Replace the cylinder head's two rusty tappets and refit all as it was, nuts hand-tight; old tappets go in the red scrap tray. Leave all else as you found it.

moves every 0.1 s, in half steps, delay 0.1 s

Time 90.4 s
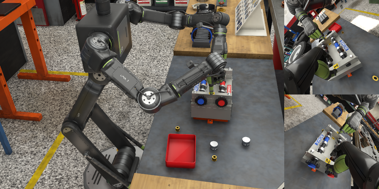C535 R560715559501600501523499597018t515524624i515570626m506543574r490540566l479539559e491691512 L573714611500600500522500597018t515476624i515430625m507457574r490460566l479461560e532685687

R500530500 L497532501
R499524502t500504500i500494500 L499524502i500504500
R497518501t500506500i500494500 L497518501t500497501i500505500
R497512501t500506500i500494500 L497510501
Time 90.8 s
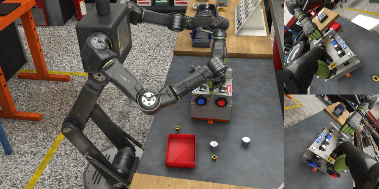C535 R560721559500600501522499597011t515528625i515564626m506543574r490540566l479539559e490694513 L573720611500600500522500597012t515473624i515434625m507457574r490460566l479461560e531688687

Rt500502500i501493500 L498504499t500497500i500505500
Rt500506498i501492498 L498500499t500502500i500505500
Rt502519493i504480492m500500497r500500498l500500498 Li500505500
Rt504532486i506471485r500500497 Lt501493498i501505498
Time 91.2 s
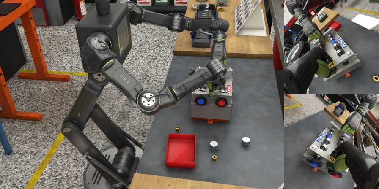C535 R560722559500600501523499597007t515529625i516560626m506543574r490540566l479539559e490694513 L573721611500600500522500597010t515472625i515439626m507457574r490460566l479461560e531689687

Rt504535484i506469483m500500497l501500497 Lt502479494i503516493m500500498r500500498l500500498
Rt504534485i506468483m500500497r500500497 Lt503468488i505526487m500500497r500500497l501500497
Rm500500497r500500497l501501498 Lt504467486i506530484m500500497
Rm500500497l500500498 Li506530485m500500497r500500497l501499497
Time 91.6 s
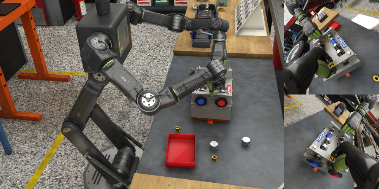C535 R560723559500600501523499597005t515531624i516560625m506544570r490540562l479539556e490694513 L573722611500600500522500597006t515470624i516441625m507457572r490460564l479461557e531689687

Rm500500497r500500497l500500498 Lm500500497r500500497
Lt503469487m500500497l500500498
Rm500500497r500501497l500501498 Lm500500497r500500497l500500498
hold
